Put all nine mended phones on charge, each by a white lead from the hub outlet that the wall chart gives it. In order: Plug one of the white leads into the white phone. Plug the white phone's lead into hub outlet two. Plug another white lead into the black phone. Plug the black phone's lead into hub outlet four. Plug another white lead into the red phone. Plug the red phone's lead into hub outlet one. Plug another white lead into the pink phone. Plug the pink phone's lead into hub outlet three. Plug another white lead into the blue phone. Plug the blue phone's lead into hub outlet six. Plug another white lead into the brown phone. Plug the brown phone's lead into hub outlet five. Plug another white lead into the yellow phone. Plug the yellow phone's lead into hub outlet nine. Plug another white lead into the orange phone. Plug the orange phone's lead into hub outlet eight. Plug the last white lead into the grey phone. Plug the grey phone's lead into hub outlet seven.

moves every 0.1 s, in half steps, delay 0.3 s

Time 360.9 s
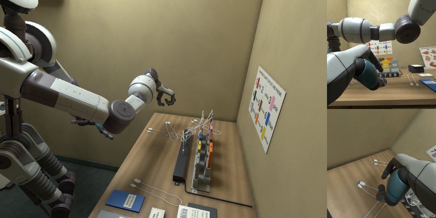C526 R508636548501600500598500521009t524537634i526579635m509554593e454597429 L434646471563556446429570490010t521463653i523420655m509446592e323620595

hold
hold
hold
hold
hold
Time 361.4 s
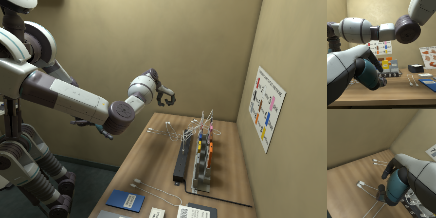C526 R508636547500600500598500521009t524537634i526579635m509554593e454598429 L434646470563556446429570490010t521463653i523420655m509446592e323620594

R502508502
R505520505
R508536511
R510548513
R512562516
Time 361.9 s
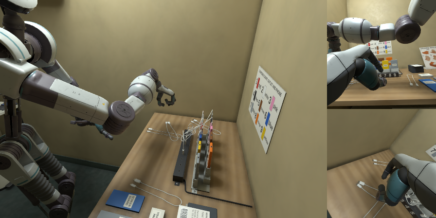C526 R509637547500600500598500521009t524537634i526579635m509554593e454598429 L434646470563556446429570490010t521463653i523420655m509446592e323620594

R517570518e485512522
R515574520e486510526
R517572518
R512566516500498500500
R512554514
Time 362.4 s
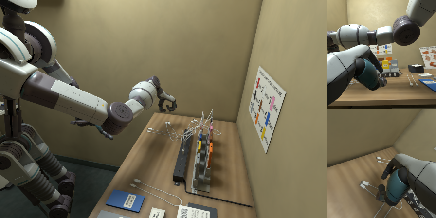C526 R512653551500600500598500521009t524537634i526579635m509554593e450601436 L434646470563556446429570490010t521463653i523420655m509446592e323620594

R510538511
R505526505
R502512502
hold
hold
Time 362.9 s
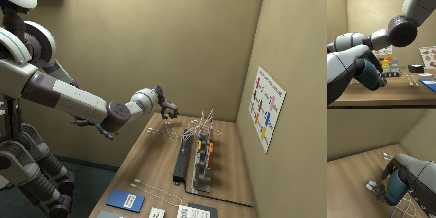C526 R515668555499600499598501522009t524537634i526579635m509554593e446604442 L434646470563556446429570490010t521463653i523420655m509446592e323620594

R496506515500498500500e509486507
R494510529500494500500t500502499i500498500m500500499e513472518
R492514544500490498500t500501499i500499500m499500500e511462533
R489516552502490498500t500502499i500499499e508458543
R490524544502492500500t500500501i500501500m500500501e502468542
